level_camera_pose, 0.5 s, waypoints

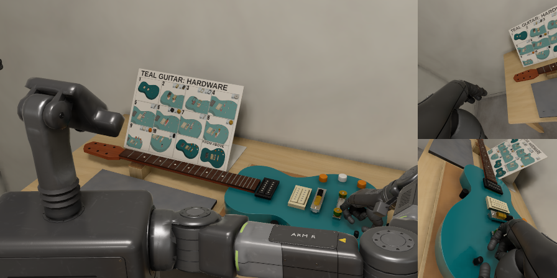R 357 737 793, -2 100 3, -58 -3 81, 12, tips 17 28 106, 17 66 108, 7 43 74, -10 40 66, -22 39 59. L -526 356 919, 1 100 1, -1 1 -100, 96, tips 15 12 123, 21 -106 124, 4 -106 125, -13 -107 122, -28 -104 102. Base. Camera 817, -1 51 86, 100 2 0
R589684448498600503442497581012t500500500i500500500m500500500r500500500l500500500 L368589480501600501499501400096t500500500i500500500m500500500r500500500l500500500 B500500500

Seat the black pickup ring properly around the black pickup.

R587664443498600503442497581035t497481509i498516507l500500499 L368589480500600500500500400096
